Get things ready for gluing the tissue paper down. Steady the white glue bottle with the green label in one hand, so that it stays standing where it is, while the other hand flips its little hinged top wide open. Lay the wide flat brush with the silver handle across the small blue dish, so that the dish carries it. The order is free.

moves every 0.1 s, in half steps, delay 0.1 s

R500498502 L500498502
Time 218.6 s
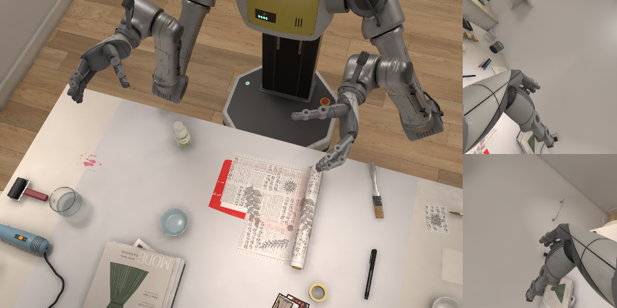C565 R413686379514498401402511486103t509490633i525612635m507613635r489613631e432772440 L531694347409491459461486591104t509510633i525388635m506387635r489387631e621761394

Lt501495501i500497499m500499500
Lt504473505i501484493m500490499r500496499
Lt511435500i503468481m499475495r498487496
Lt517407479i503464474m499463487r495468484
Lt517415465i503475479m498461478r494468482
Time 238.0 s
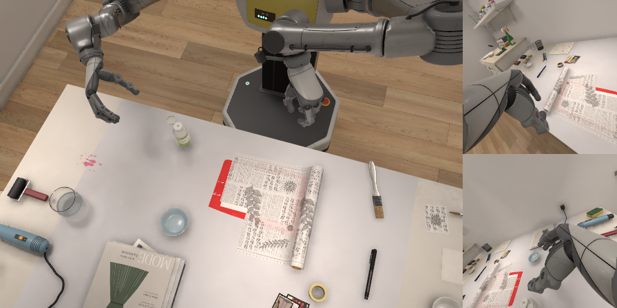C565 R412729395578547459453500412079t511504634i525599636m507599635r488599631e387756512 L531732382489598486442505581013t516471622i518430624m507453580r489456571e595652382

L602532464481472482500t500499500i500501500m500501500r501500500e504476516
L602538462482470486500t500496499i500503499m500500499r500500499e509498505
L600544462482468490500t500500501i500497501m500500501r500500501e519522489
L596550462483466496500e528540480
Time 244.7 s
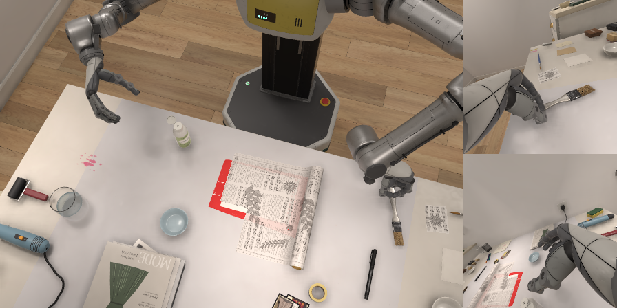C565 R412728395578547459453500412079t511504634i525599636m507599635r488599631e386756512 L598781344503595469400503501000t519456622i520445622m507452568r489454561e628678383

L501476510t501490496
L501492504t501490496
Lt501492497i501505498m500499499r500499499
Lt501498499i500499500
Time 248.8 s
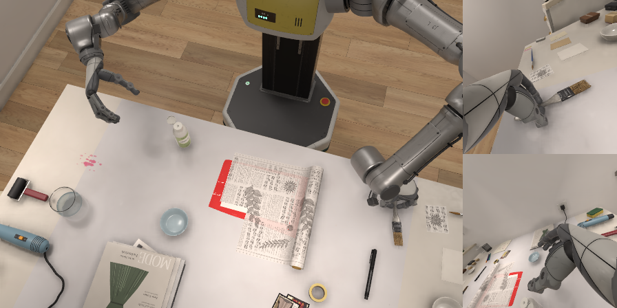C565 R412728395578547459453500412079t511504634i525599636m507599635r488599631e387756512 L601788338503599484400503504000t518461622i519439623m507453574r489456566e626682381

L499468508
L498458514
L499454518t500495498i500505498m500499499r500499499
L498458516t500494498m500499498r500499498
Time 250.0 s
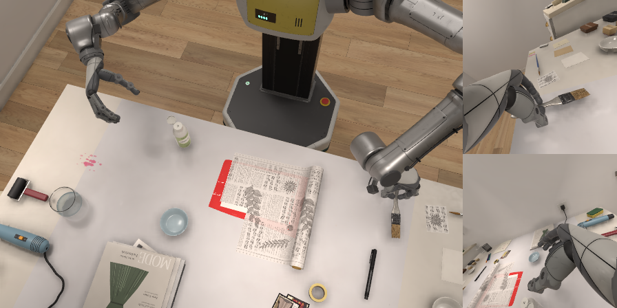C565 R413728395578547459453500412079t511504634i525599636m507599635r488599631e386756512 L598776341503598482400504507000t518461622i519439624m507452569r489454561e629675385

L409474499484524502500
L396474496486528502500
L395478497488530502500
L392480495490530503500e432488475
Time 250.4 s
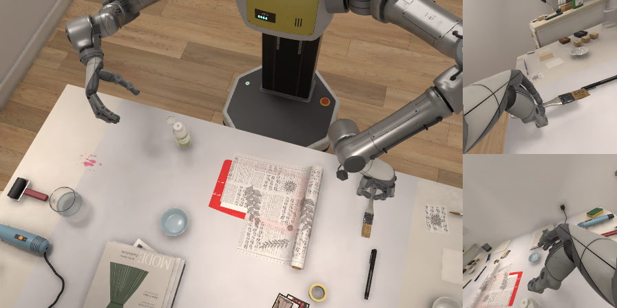C565 R412728395578547459453500412079t511504634i525599636m507599635r488599631e386756512 L578771339498596472403505524000t518461622i519439624m507452570r489455562e620673381

L394480495492530503500e432486479
L394482495494530503500e433492481
L394486495496528503500t500495498e435496483
L394488493497528505500t500494498e433498485
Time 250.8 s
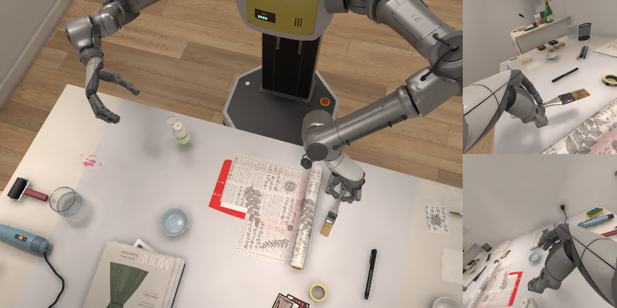C565 R412729395578547459453500412079t511504634i525599636m507599635r488599631e386756512 L556768338490595469410505544000t518461622i519439624m507452570r489455562e605671376

L394488493497530505500t500493498i500505497m500500499r500499499
L394492495498530502500t500492498i501506497
L394492493498530502500t500492497i501508496m500499498r500499498
L394496493498528502500t501491497i502509496
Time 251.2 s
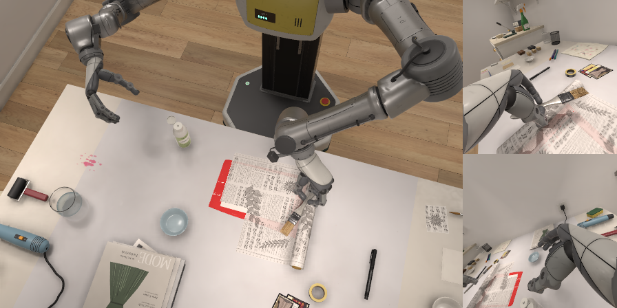C565 R412728395578547459453500412079t511504634i525599636m507599635r488599631e386756512 L533766336483594471421505561000t518461622i519439624m507452569r489454561e591670373

L394496491498528502500t501490496
L396500490500528502500t501490496
L394500491500528502500t500491496i501509495
L396502490500528502500t500491496e433518499
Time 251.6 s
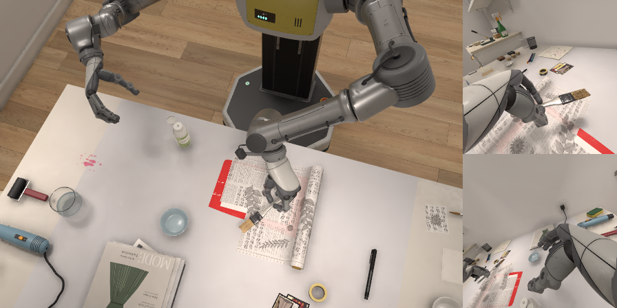C565 R412729395578547459453500412079t511504634i525599636m507599635r488599631e386756512 L510766333477594475435504576000t518461622i520439624m507451568r489454560e578672372

L394504491498528502500t500491496e434520501
L394506491498528502500t500491496e434524503
L396508490500528502500t500491496
L396508490500528502500t500491496
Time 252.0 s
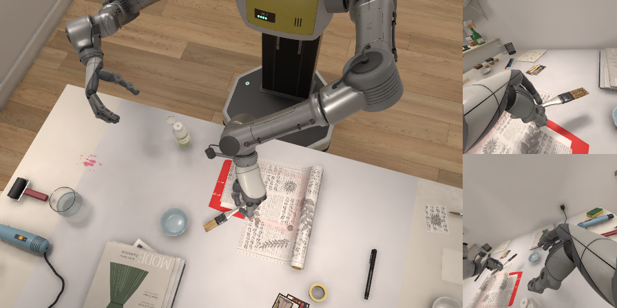C565 R412729395578547459453500412079t511504634i525599636m507599635r488599631e386756512 L486767331473594480451504587000t518461622i519439624m507451568r489454560e563676372

L396510490498528502500t500490497
L395512488498528502500t500490497
L395514488498526502500t500490497
L399516488498526502500t500491496
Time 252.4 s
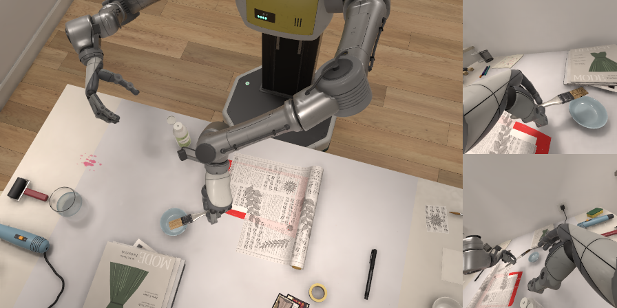C565 R412729395578547459453500412079t511504634i525599636m507599635r488599631e386756512 L464770329470594486469504595000t518461622i519439624m507451568r489454560e550683373

L406518491498524502500t500491496
L426516492499518504500t500491496
L449512493501514504500t500491496
L475506495t500491496
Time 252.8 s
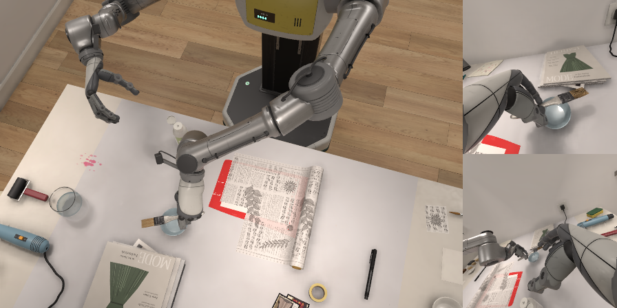C565 R412729395578547459453500412079t511504634i525599636m507599635r488599631e386756512 L445774327468594491484503599000t518461622i519439624m507451568r489454560e537693377

L495500497498502502500t500491496
Lt500492497i502508496
Lt499495499i501505498
Lt500496499i501504498m500501501r500500501
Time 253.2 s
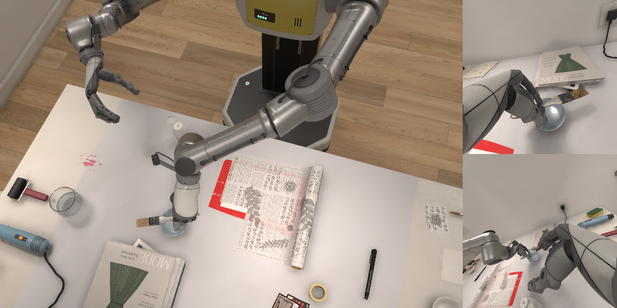C565 R412728395578547459453500412079t511504634i525599636m507599635r488599631e386756512 L443774327467594492486504599000t518461622i519439624m507451568r489454560e535695378

Lt499496498
L504506501498500502500t499496498m500501502r500501502
L504518501499502504500t499496498
L506524501499502506500t499496498
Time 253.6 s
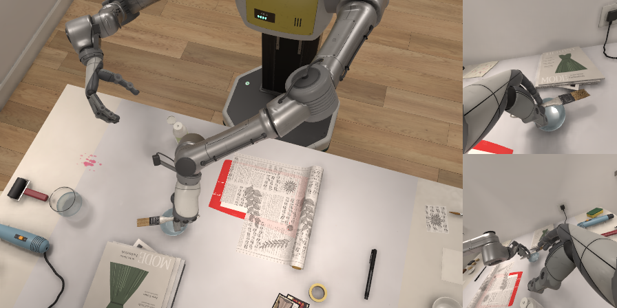C565 R412729395578547459453500412079t511504634i525599636m507599635r488599631e386756512 L443775327466594491486504599000t518461622i519439624m507452569r489454562e535696378

L506524499t499496498
L504518501t499496499
L503516504500500502500t499496499
L502510502t499495499
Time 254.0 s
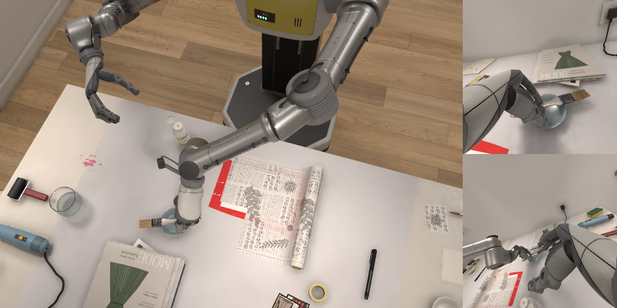C565 R412729395578547459453500412079t511504634i525599636m507599635r488599631e386756512 L443780327464593491487504599000t518461622i519439624m507452570r489454562e536699377

Lt499495499
Lt499496498
Lt499496498
Lt499496498
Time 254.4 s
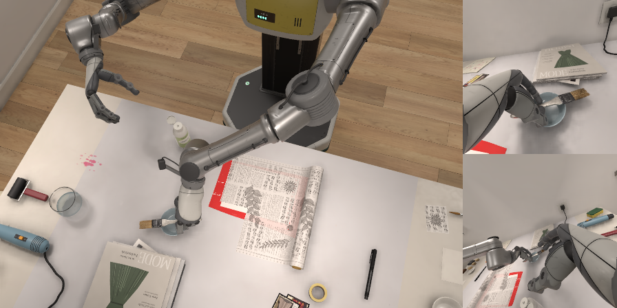C565 R412729395578547459453500412079t511504634i525599636m507599635r488599631e386756512 L443781327463593492487504599000t518461622i519439624m507452570r489454562e536700377

L502498502t500498499i500502499
Lt500500501i500500501
Li500499500
Lt500501500i500499500
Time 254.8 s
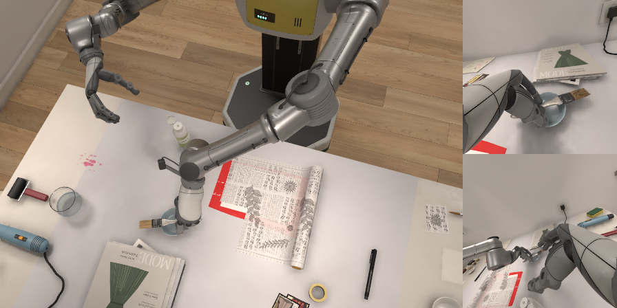C565 R412729395578547459453500412079t511504634i525599636m507599635r488599631e386756512 L443781327463593492487504599000t518462622i519439624m507452570r489454562e536700377

Li500498499
Lt500502500i500498500
Lt499505500i499494500m500501504r500501503
Lt499505500i499494500m500500506r500501506
Li499495500m499500507r500501506
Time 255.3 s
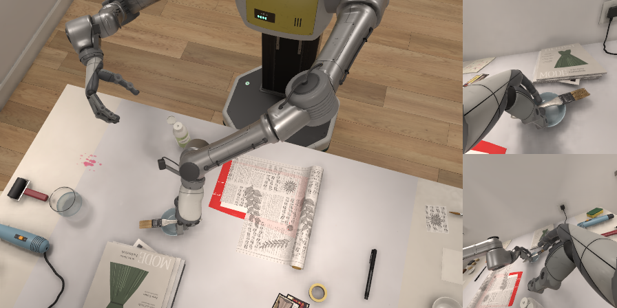C565 R412729395578547459453500412079t511504634i525599636m507599635r488599631e386756512 L443781327463593492487504599007t517466622i519433624m507453573r489455565e536700377

Lm499500506r500501505
L502490502t500501500r500501503
L502474502
L505458503m500500501r500500501
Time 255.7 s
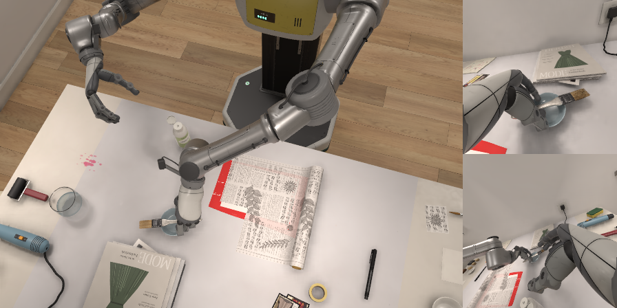C565 R412729395578547459453500412079t511504634i525599636m507599635r488599631e386756512 L443780327463593492487504599009t517468622i518430624m506453579r489457570e536699377

L509446507498500502500r500500501
L514436514493500507500t499504500i499497500
L525426523486500514500t499507500i499493500
L532420530482500519500t499510500i499491500
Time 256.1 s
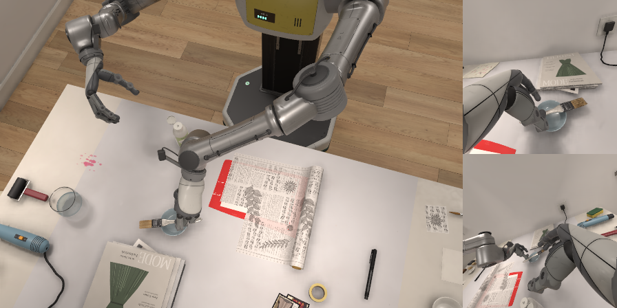C565 R412729395578547459453500412079t511504634i525599636m507599635r488599631e386756512 L446767329458590486486509599014t516471622i518427624m507453580r489457571e541688376

L535422532482500519500t499509500i499491500m500500501
L530434528484500516500
L523452521488500512500
L514470514493500507500
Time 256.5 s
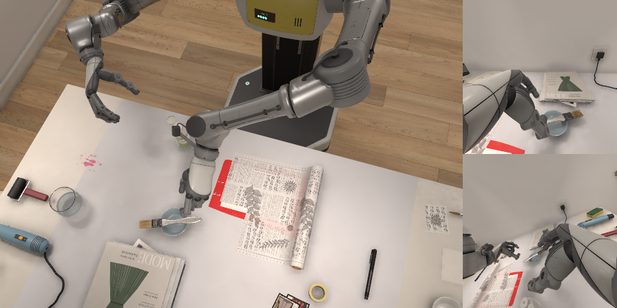C565 R412728395578547459453500412079t511504634i525599636m507599635r488599631e386756512 L451754334449583477485518597027t515479622i517419624m506453580r489457571e548677375

Lt500501500
hold
hold
hold
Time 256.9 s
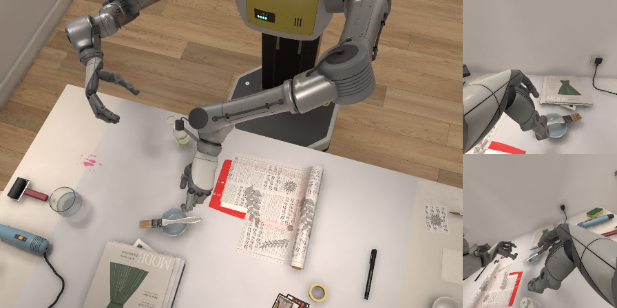C565 R412729395578547459453500412079t511504634i525599636m507599635r488599631e386756512 L451752335447581476485519597028t515480622i517418624m506453580r489457571e550675376

hold
hold
hold
hold
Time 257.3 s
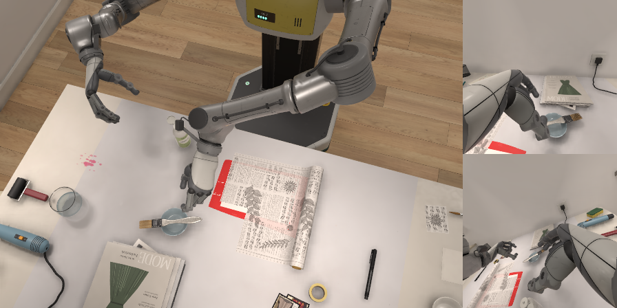C565 R412728395578547459453500412079t511504634i525599636m507599635r488599631e386756512 L451752335447581476485519597028t515481622i517418624m506453580r489457571e550675375

hold
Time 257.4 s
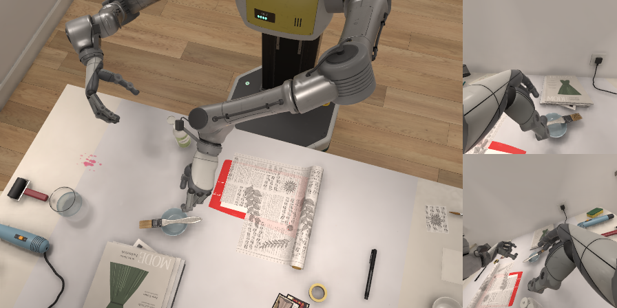C565 R412728395578547459453500412079t511504634i525599636m507599635r488599631e386756512 L451752335447581476485519597028t515481622i517418624m506453580r489457571e550675375

hold
hold
hold
hold
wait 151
done
